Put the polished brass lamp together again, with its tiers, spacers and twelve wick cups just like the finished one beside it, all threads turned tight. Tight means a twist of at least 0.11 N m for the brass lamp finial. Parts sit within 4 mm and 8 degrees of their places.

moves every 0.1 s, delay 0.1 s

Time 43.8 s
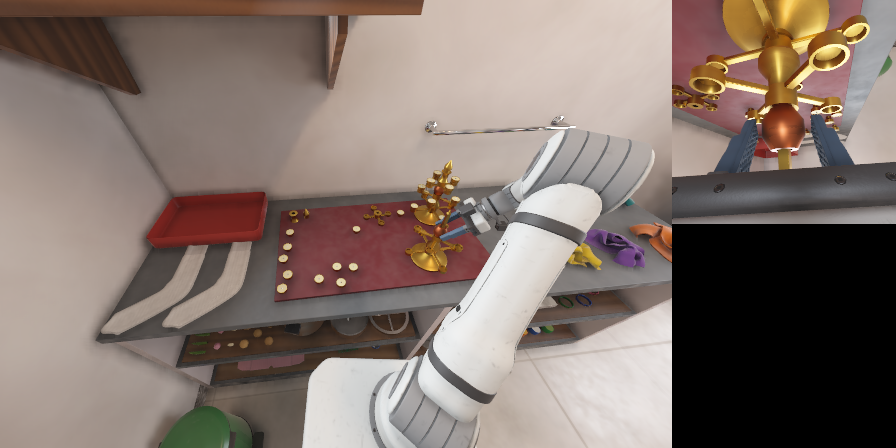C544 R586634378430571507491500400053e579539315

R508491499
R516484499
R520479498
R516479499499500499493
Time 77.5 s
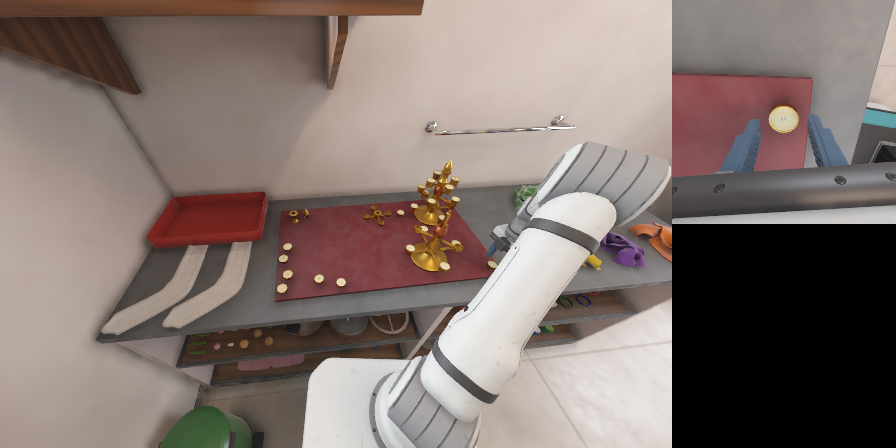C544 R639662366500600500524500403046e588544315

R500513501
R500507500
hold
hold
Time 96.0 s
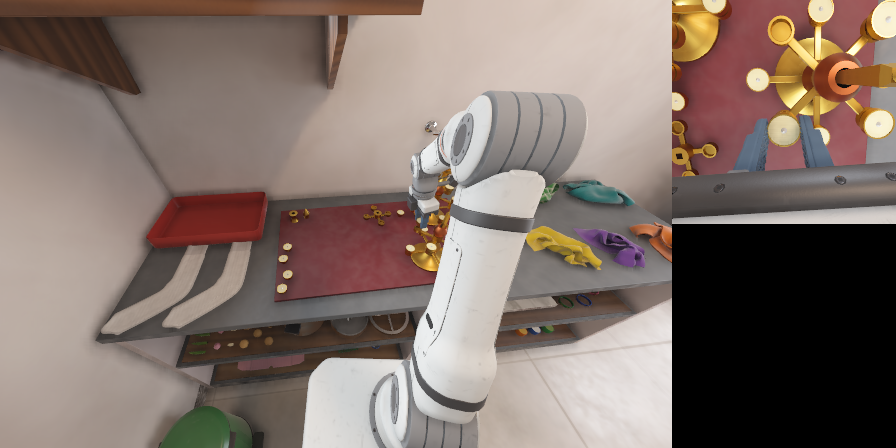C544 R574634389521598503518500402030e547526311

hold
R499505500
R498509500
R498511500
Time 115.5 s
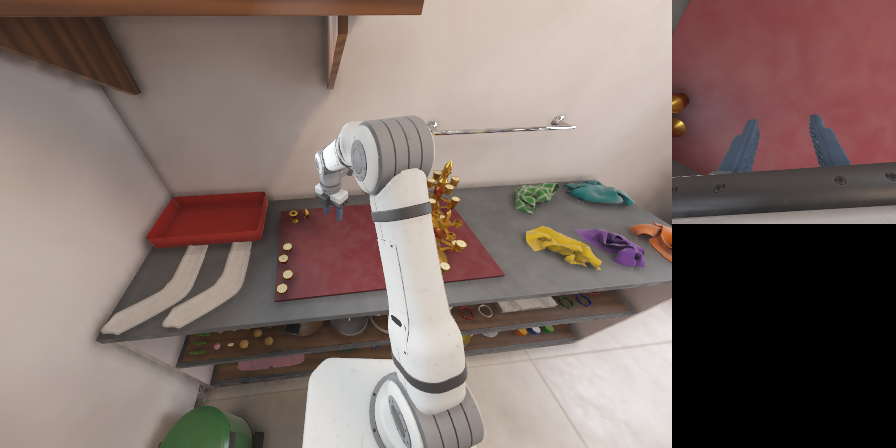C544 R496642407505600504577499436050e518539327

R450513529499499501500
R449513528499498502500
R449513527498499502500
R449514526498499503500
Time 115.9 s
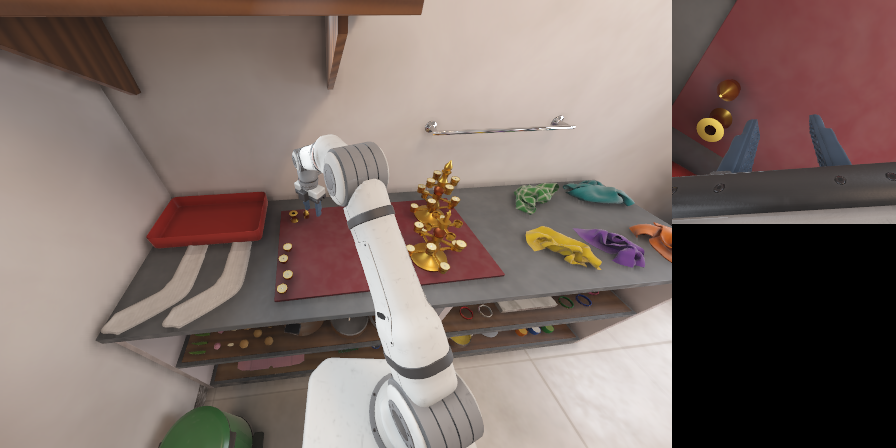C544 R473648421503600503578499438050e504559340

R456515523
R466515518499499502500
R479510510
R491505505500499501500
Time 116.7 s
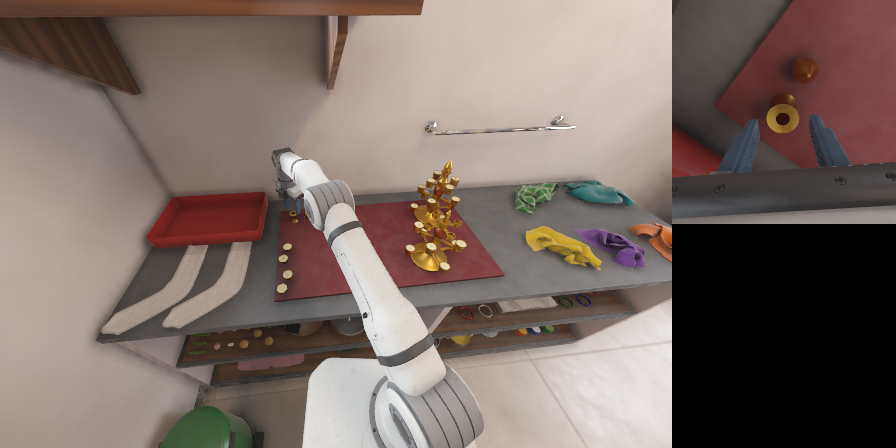C544 R456654430500600500579500439050e496579347

R499518500
R499521499
R500514500
R500506499
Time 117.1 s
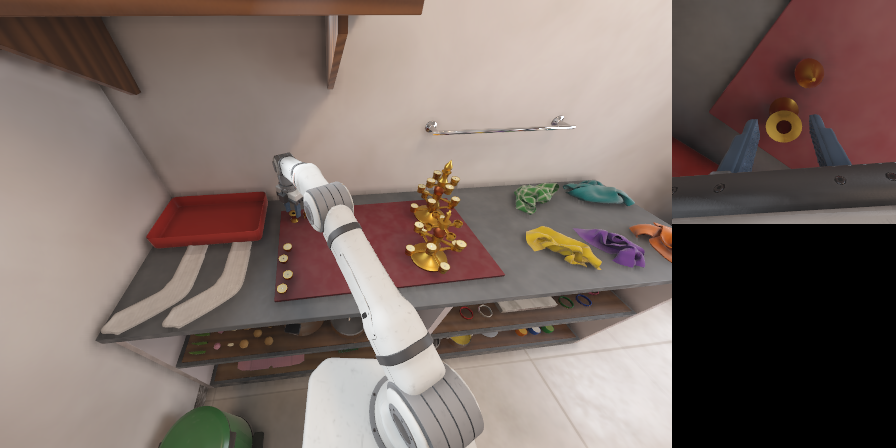C544 R456660430500600500579500439050e496581348

R500502500
hold
R500499500500500500460
R500500500500500500460
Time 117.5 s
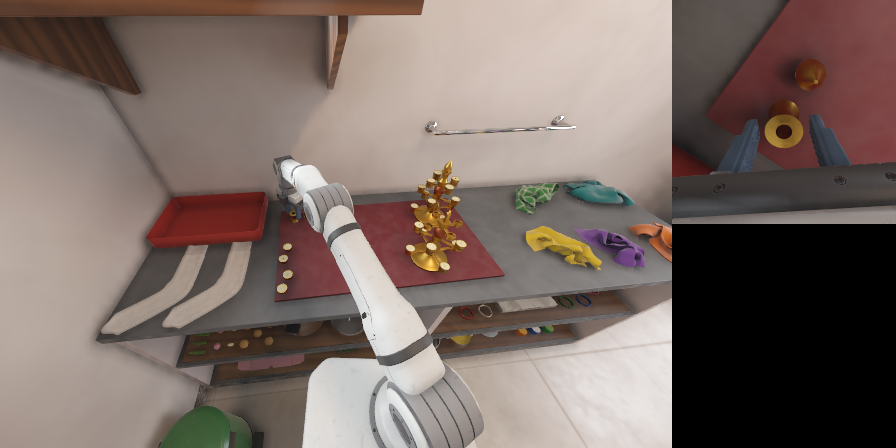C544 R456662430500600500579500439050e495582348

R500500500500500500460
R500500500500500500460
R500499500500500500463
hold
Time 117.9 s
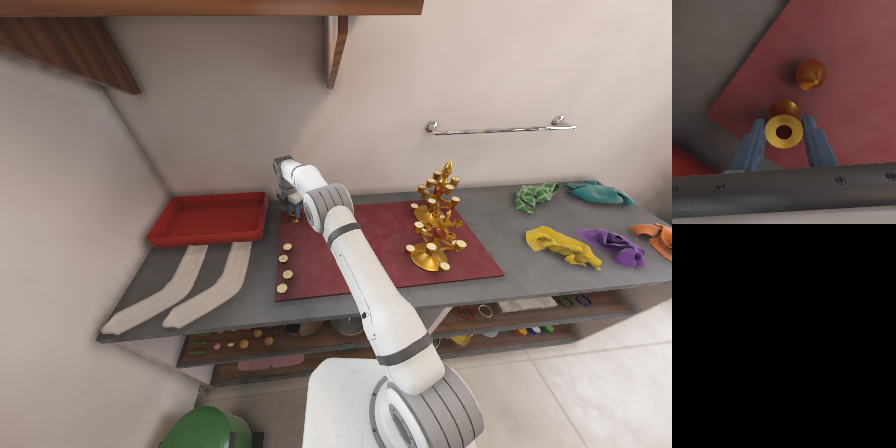C544 R456662430500600500579500439035e495582348

R501498499
R502489498
R506477497
R518467492
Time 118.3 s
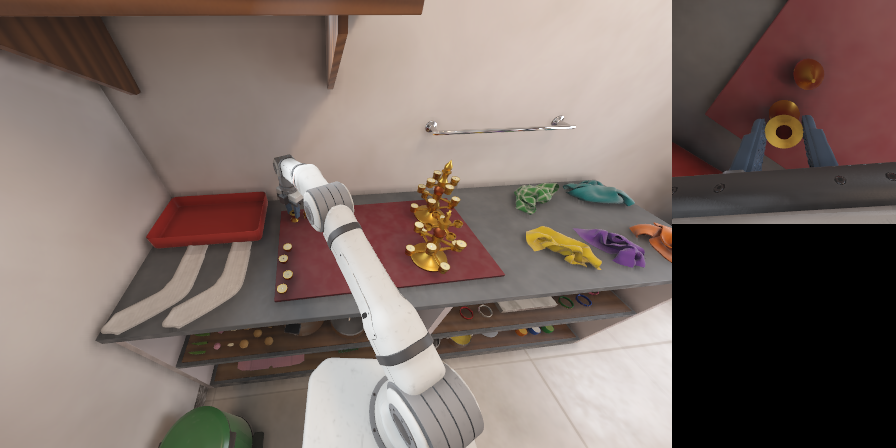C544 R456659429500600500579500439035e496581348

R532465486500501500500
R544468480
R549473478
R552478477499501500500
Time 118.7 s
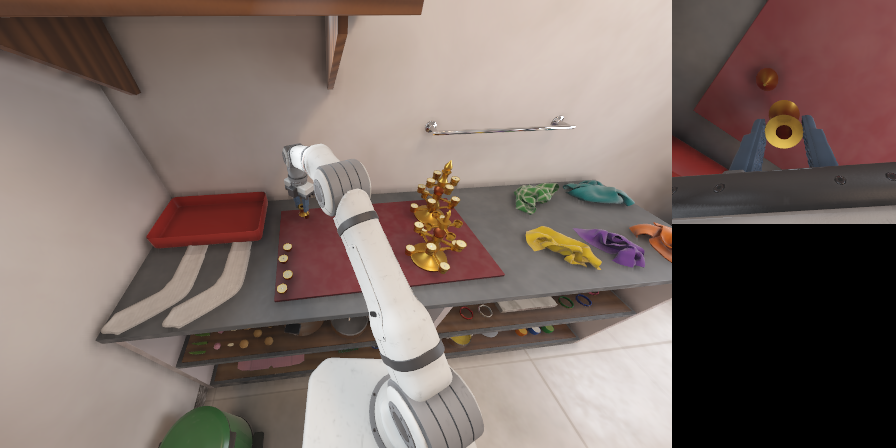C544 R469647424500600500579500438035e503564342

R553480477
R554482477
R554483478
R555484479500501499500
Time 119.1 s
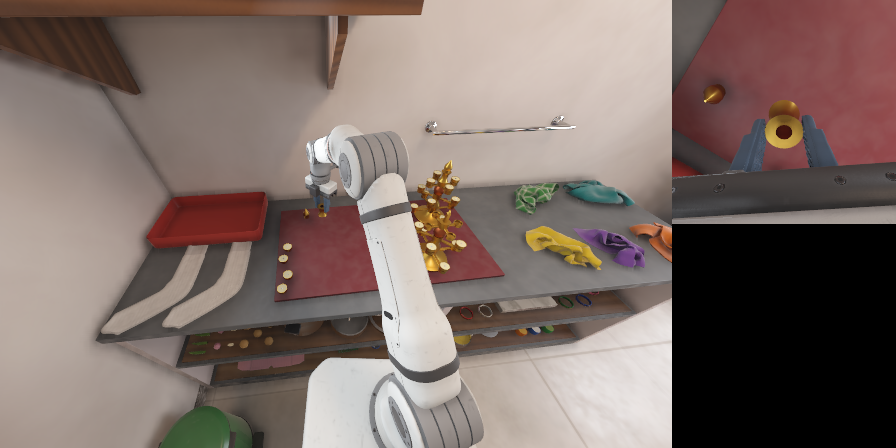C544 R490639414499600500578500438035e515546333

R555484480
R555484481
R555483482
R556482484
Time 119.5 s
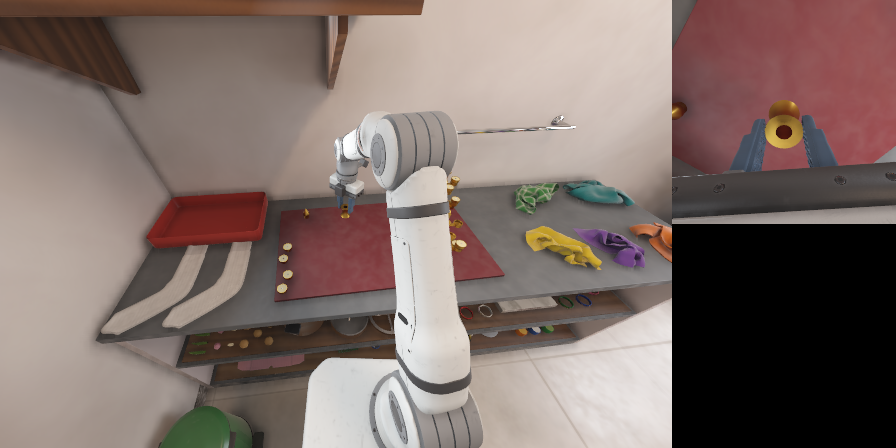C544 R512633406500600500578500437035e526536324

R556480485
R555479486500501500500
R555478487
R554477487
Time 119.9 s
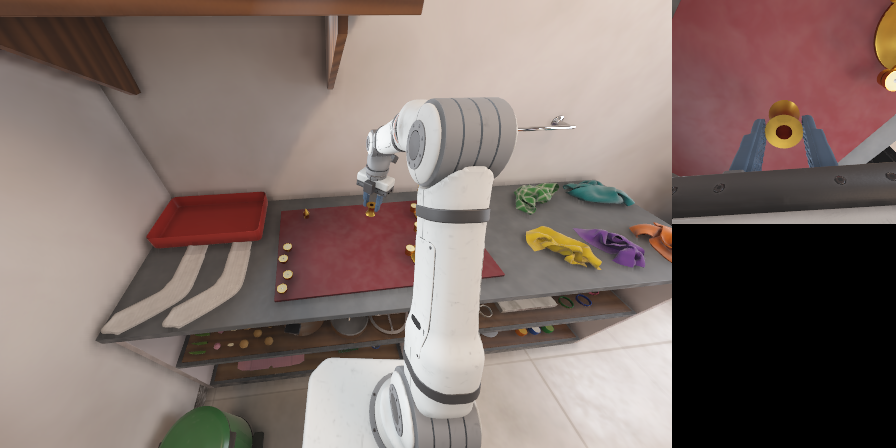C544 R535625400499600500577501437035e536529316

R554475487
R552473486
R552471485
R551470484
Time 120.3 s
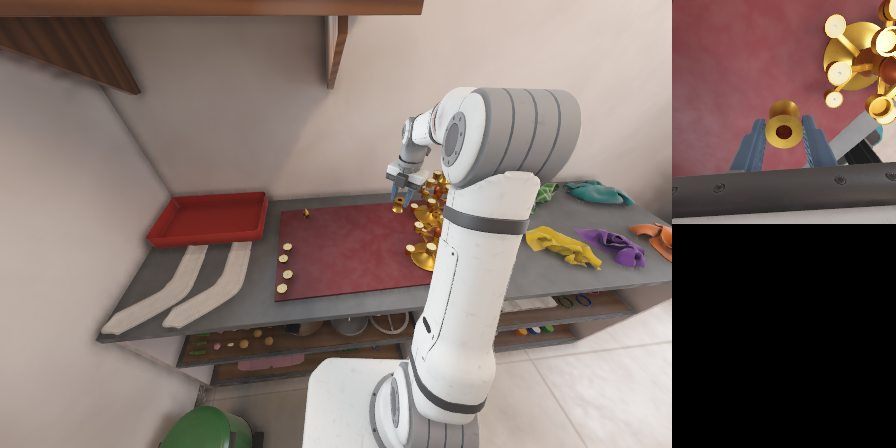C544 R558614394499600500577501437035e545524307

R550470483
R548471483
R545474483
R536481486
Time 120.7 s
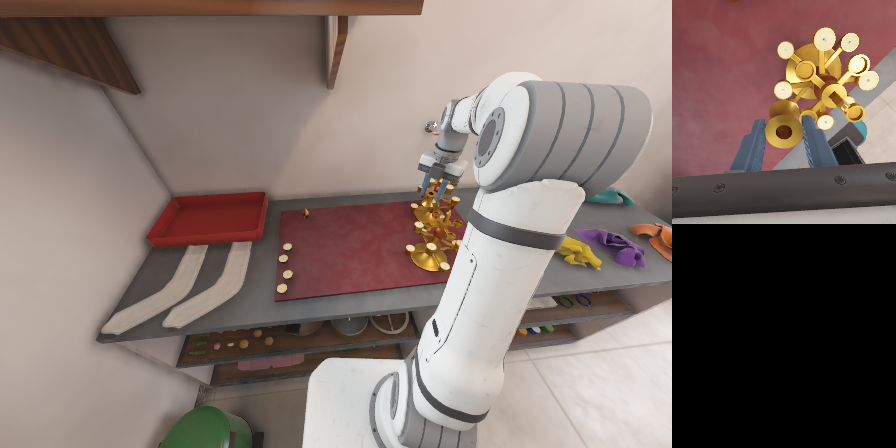C544 R576604388499600500577501437035e549523302

R525490489
R513497495499499499500
hold
hold
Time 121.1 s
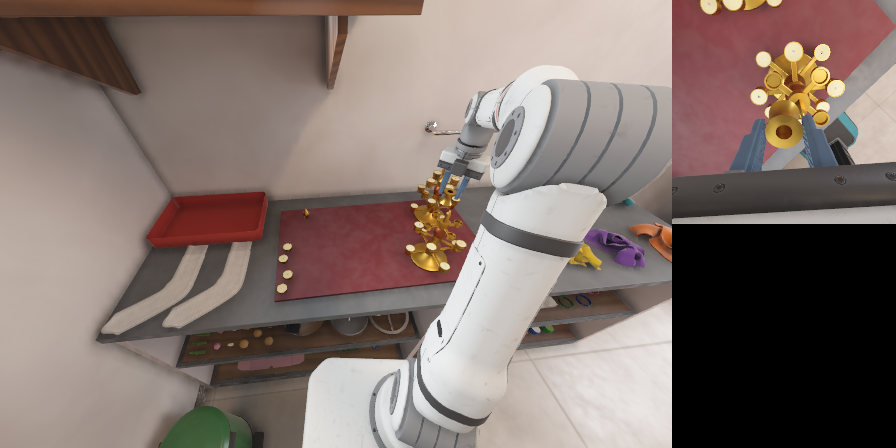C544 R585600384500600500578500437035e552522300

hold
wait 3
R499500499
hold
hold
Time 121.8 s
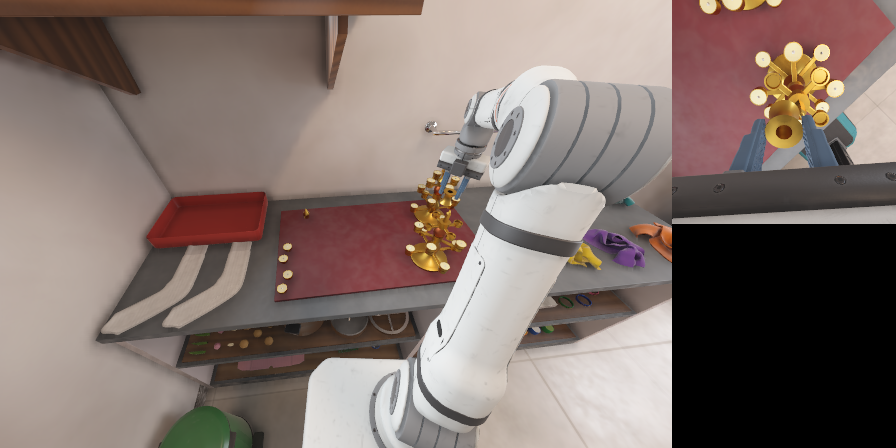C544 R584600384500600500578500437035e552522300

hold
R501499500
hold
R501500500
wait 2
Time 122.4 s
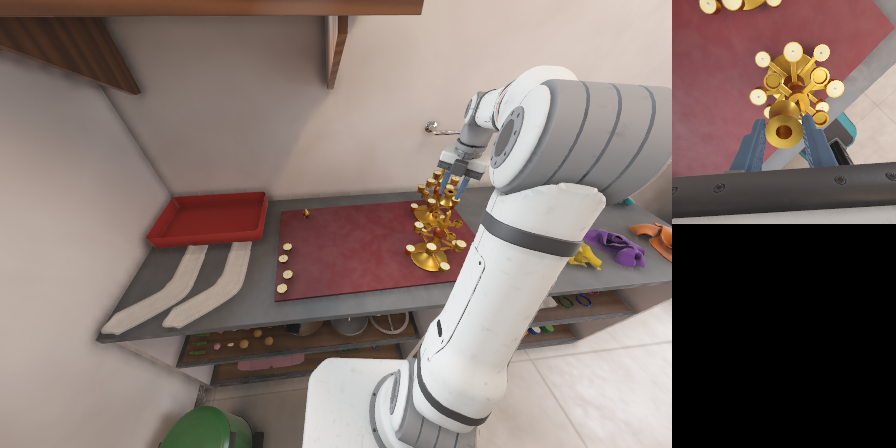C544 R585600384500600500578500437035e552522300

hold
R502500494
R504502489
R506502485
R505503486
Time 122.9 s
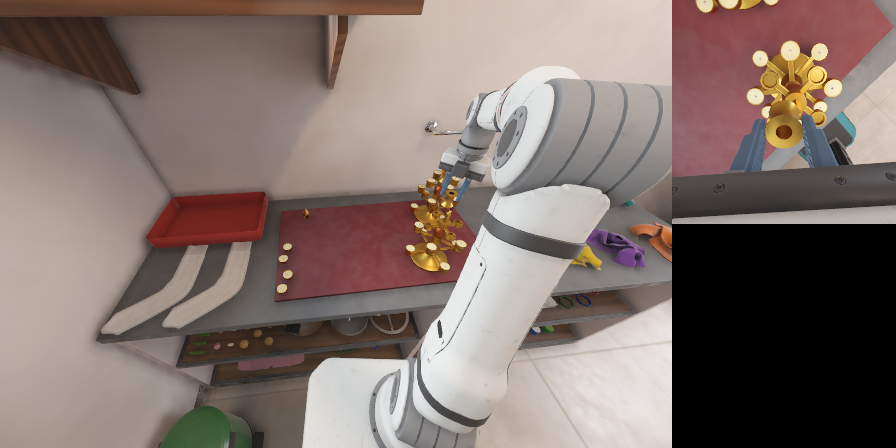C544 R586601382500600500578500437035e552521297

R504505491
R502508496
R501511499
R500515500
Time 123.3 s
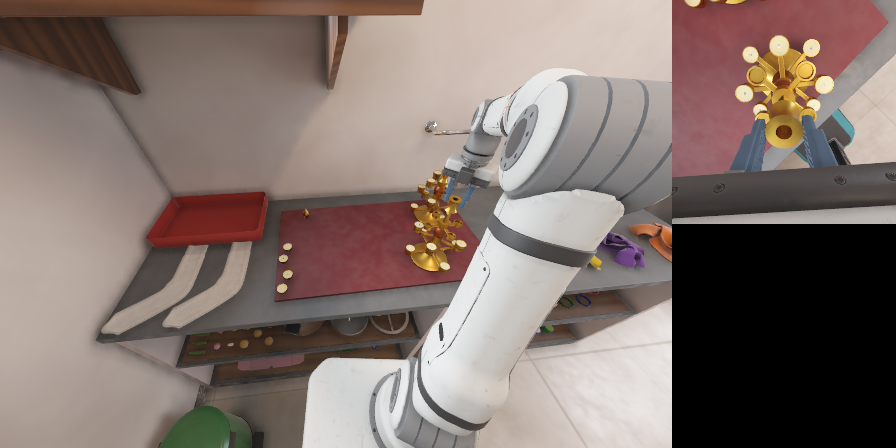C544 R587603379500600500578500437035e552521296

R500517500
R500517500
R500517500
R500516500
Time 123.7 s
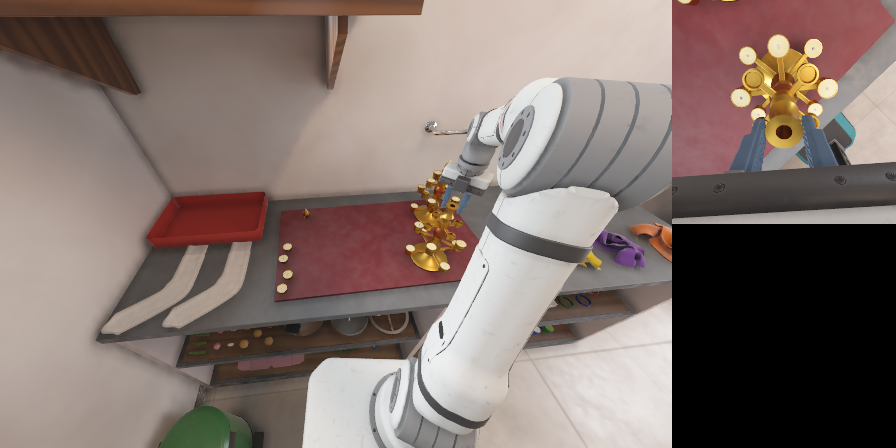C544 R587611378500600500578500437035e553522298

R500513499
R500508500
hold
hold
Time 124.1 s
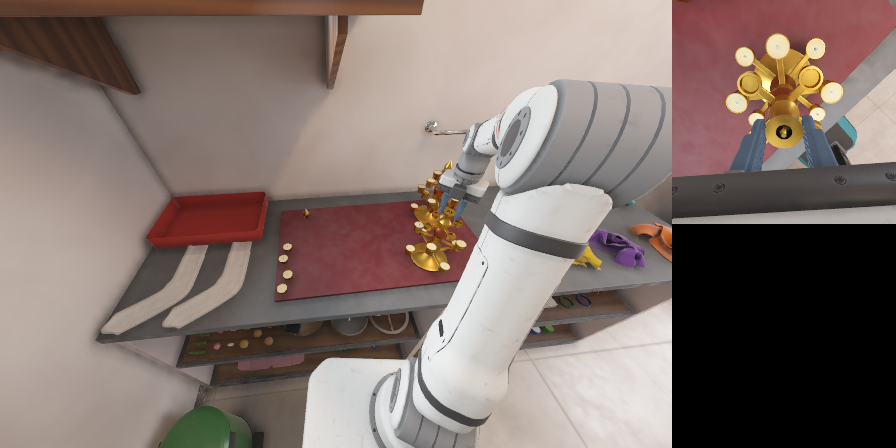C544 R587615378500600500578500437035e553522299

R499500500500501500512
hold
hold
hold
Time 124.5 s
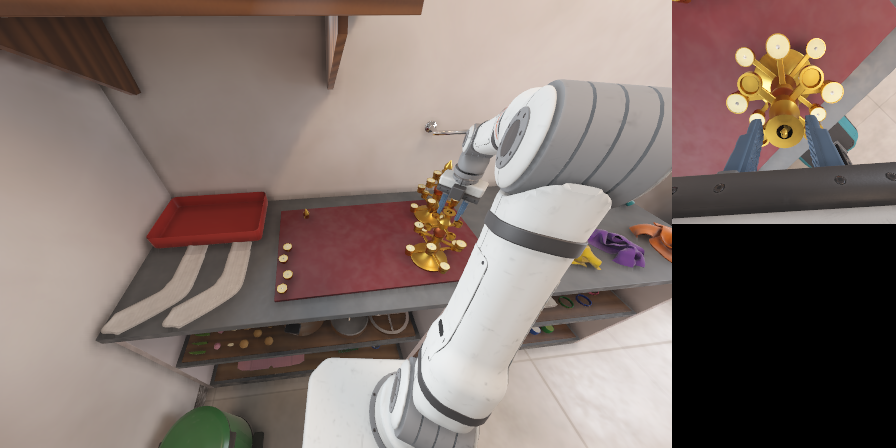C544 R587615379500600500577500437046e553522299

R501498499
R500490499
R497481500
R487477500
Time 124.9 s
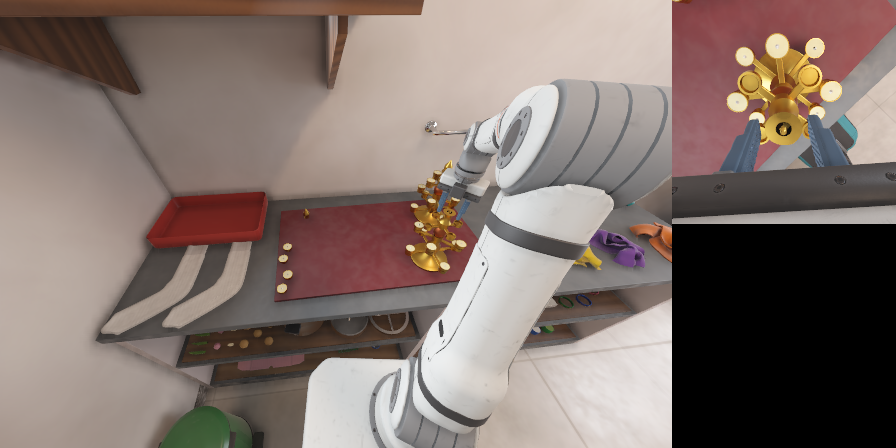C544 R587612378500600500577500437047e552521298

R475481499500501500500
R459491499
R447500498500502500500
R442508498
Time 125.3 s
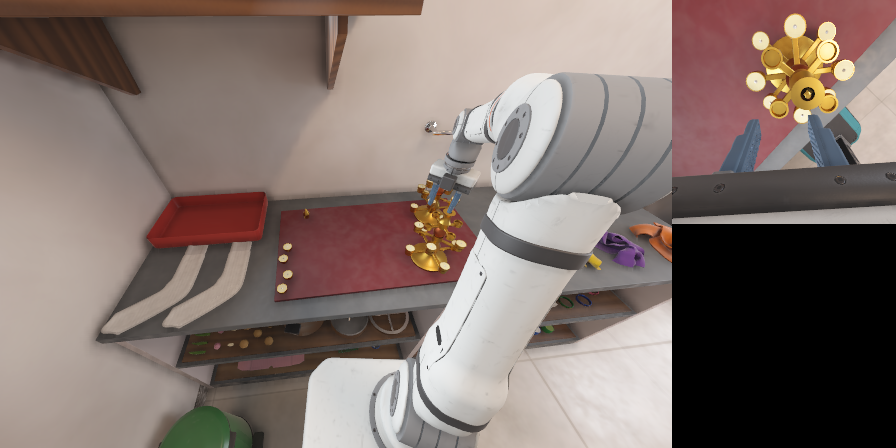C544 R572607378501600500576499435047e547519294

R441513497500502501500
R443518497
R443520497
R444522497
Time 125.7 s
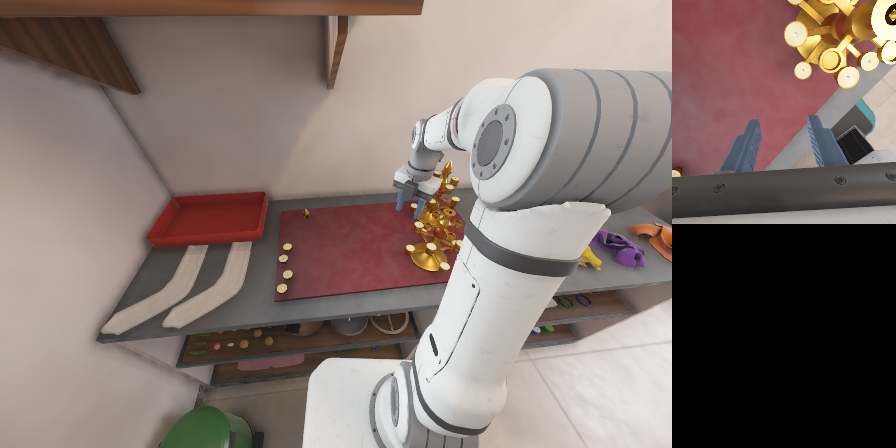C544 R552613377500600500575500434047e542519292

R444523497
R445525497500501500500
R445526496
R446526496
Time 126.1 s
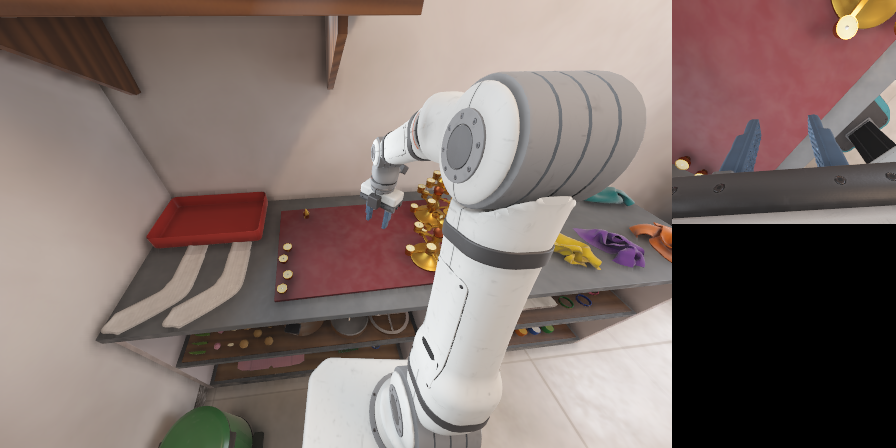C544 R530622376501600500575499433047e536519294

R446526496
R446526497
R446526498
R446526498
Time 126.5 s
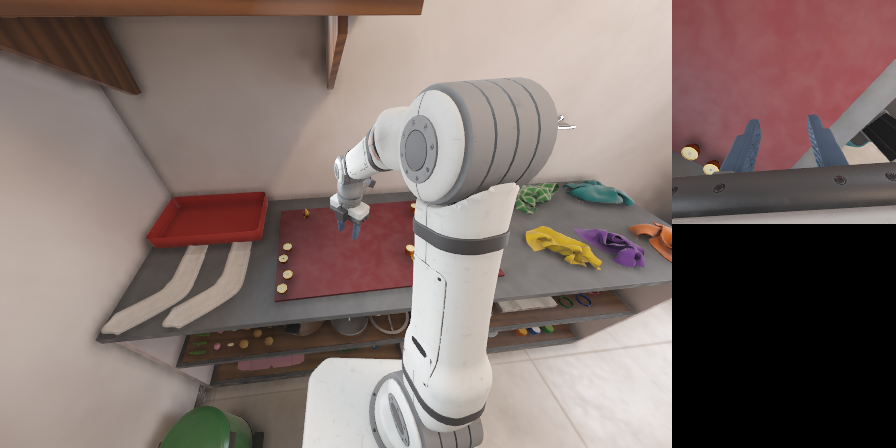C544 R508633375501600499575499433047e529522300

R446526497
R445525497
R445524498
R445523499
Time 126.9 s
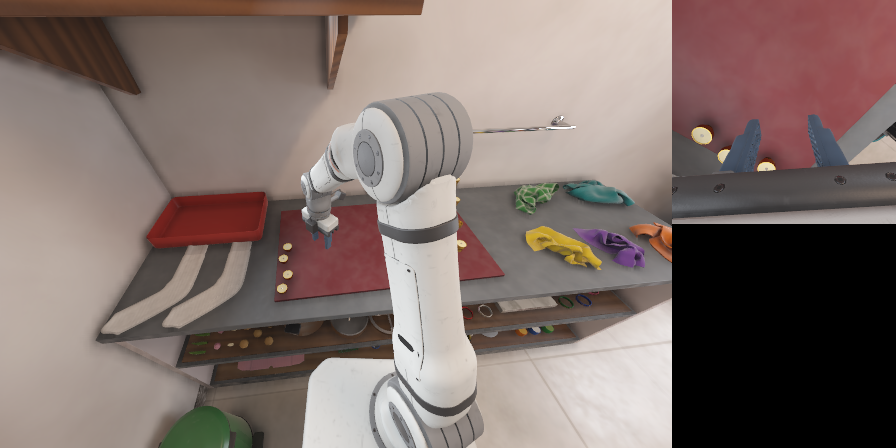C544 R483644374501600500575499433047e515528309

R445523499
R445523499
R447523499500501501500
R458521499
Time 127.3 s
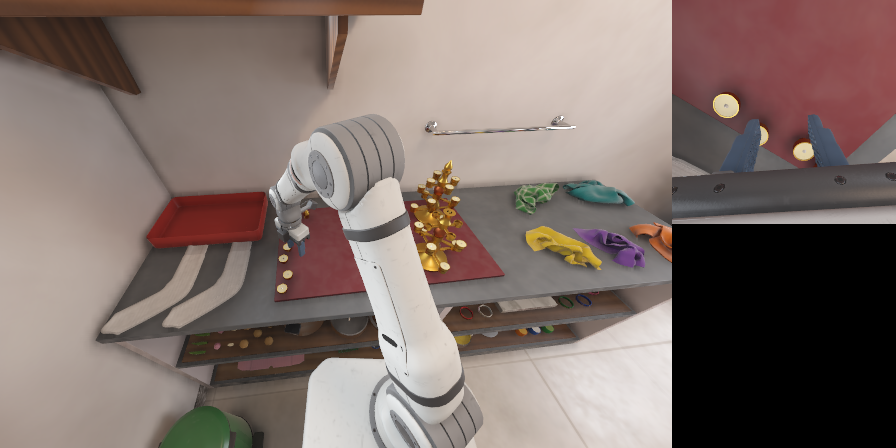C544 R464652374501600500575499433047e505534313

R471517500
R486510500
R495504500
hold
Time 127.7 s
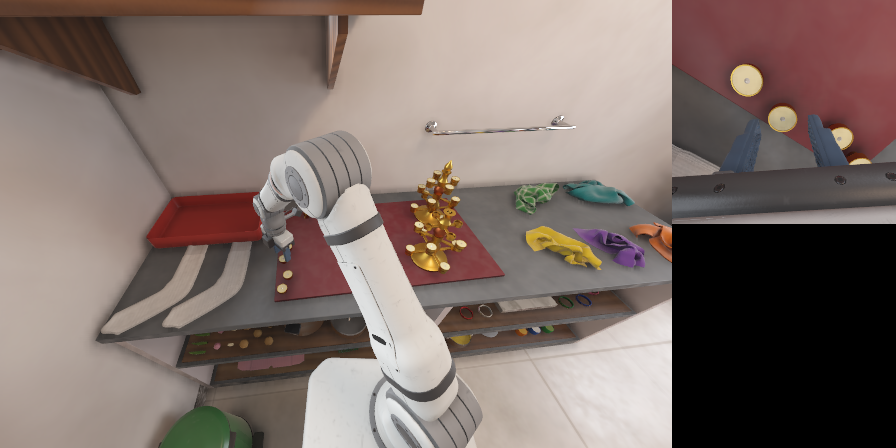C544 R454658373500600500574499433047e497540317

hold
hold
R500509500
R499518500
R499521500
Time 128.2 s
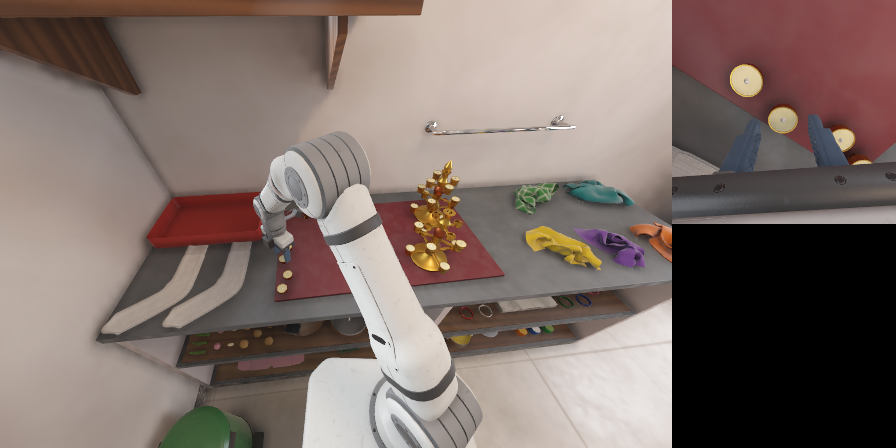C544 R453660374500600500574500433047e496541317

R499514500
hold
R500502500
hold
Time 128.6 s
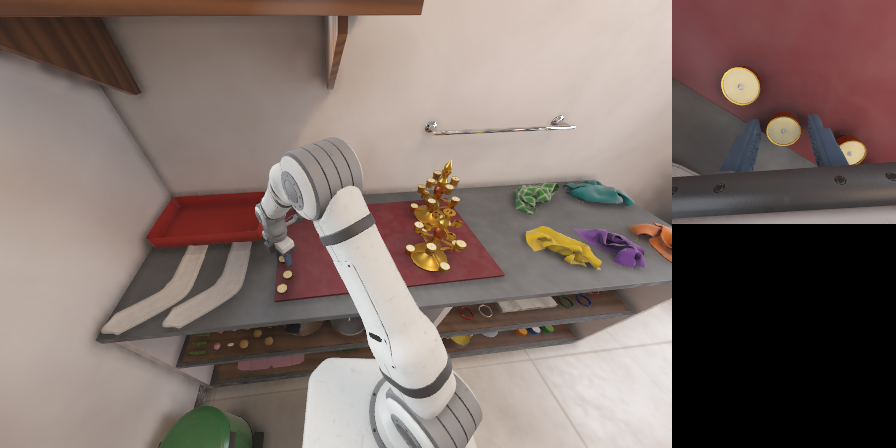C544 R453666373500600499574500433047e495544319

R500500500500500500460
R500499500500500500460
R500499500500500500460
R500500500501500500465
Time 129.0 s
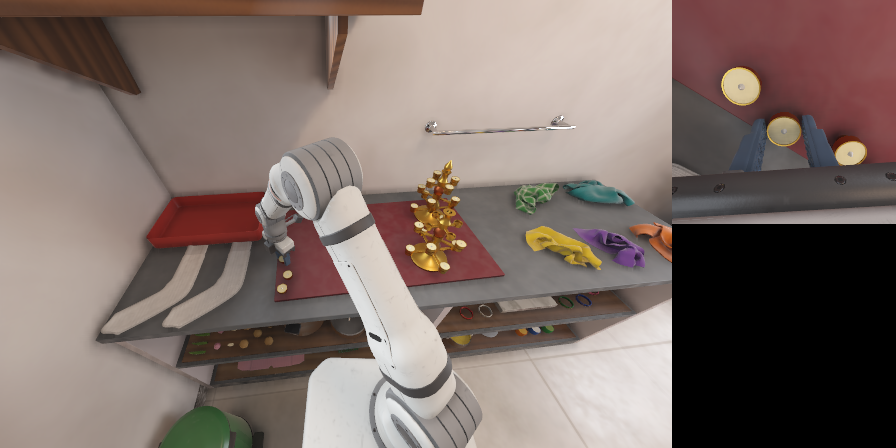C544 R453666374500600499574500433032e494544319

R500500500
R500500500500500500500
R501494500
R504485500
